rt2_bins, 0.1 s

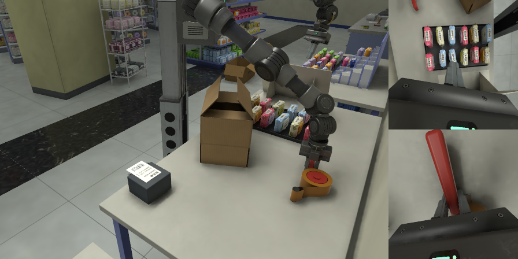R 588 -432 799, 0 0 -100, 97 -24 0, 22. L 579 57 1142, -24 -29 -93, -77 64 0, 0. Base. Camera 321 -1403 1494, -19 85 -49, 97 22 0

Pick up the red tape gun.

0 128 128 129 128 128 128 255 128 128 128 128 128 128 255 128 128 128
